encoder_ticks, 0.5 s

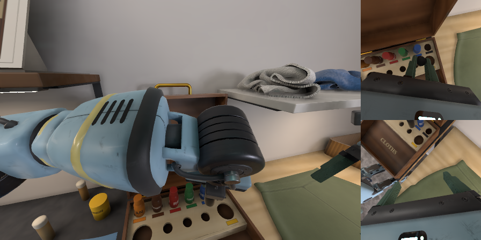R joints 58 88 15 129 123 -95 -13, 350 -336 179, 21 40 -89, 88 -47 -1, 110. L joints 144 0 -86 100 -99 85 -99, 456 -127 138, 47 -19 -86, -36 -93 1, 21. Torso joints 304. Base. Head -9 20. Camera 237 -14 396, 93 -14 -34, -15 -99 0
2708,3044,2218,3513,3443,963,1899,110,3687,2044,1072,3186,922,3012,925,21,304,0,0,2048,1951,2276

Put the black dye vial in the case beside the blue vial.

2709,3042,2219,3513,3443,962,1900,110,3652,1955,1046,3003,896,2962,813,16,304,0,0,2048,1951,2276
